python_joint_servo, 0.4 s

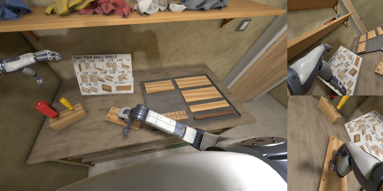R joints 18 19 -52 112 17 -66 12, 428 33 35, 7 4 -100, 69 72 7, 0, tips 18 36 106, 19 54 108, 6 45 65, -10 42 58, -22 41 53. L joints 61 65 -49 83 133 -59 -61, 601 304 347, 25 -47 -84, -40 74 -54, 96, tips 15 31 112, 21 -124 112, 4 -124 113, -13 -125 109, -29 -121 88. Torso joints 799. Base. Head -14 52. Camera 123 -18 663, 60 -15 -79, -24 -97 0
right.servo_j([0.308, 0.331, -0.914, 1.948, 0.293, -1.151, 0.218])
right.gripper.move(0.000)
right.move_thumb(0.018, 0.036, 0.106)
right.move_index(0.019, 0.054, 0.108)
right.move_middle(0.006, 0.045, 0.065)
right.move_ring(-0.010, 0.042, 0.058)
right.move_little(-0.022, 0.041, 0.053)
left.servo_j([1.063, 1.141, -0.863, 1.450, 2.326, -1.025, -1.063])
left.gripper.move(0.096)
left.move_thumb(0.015, 0.031, 0.112)
left.move_index(0.021, -0.124, 0.112)
left.move_middle(0.004, -0.124, 0.113)
left.move_ring(-0.013, -0.125, 0.109)
left.move_little(-0.029, -0.121, 0.088)
torso.move(0.799)
base.move(0.000, 0.000, 0.000)
head.move(-0.243, 0.908)

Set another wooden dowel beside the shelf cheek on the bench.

right.servo_j([0.263, 0.346, -0.924, 1.968, 0.201, -1.068, 0.225])
right.move_thumb(0.018, 0.039, 0.105)
right.move_index(0.019, 0.051, 0.105)
right.move_ring(-0.010, 0.042, 0.057)
right.move_little(-0.021, 0.041, 0.052)
left.servo_j([1.062, 1.143, -0.863, 1.453, 2.326, -1.024, -1.062])
left.move_middle(0.004, -0.125, 0.113)
head.move(-0.241, 0.908)
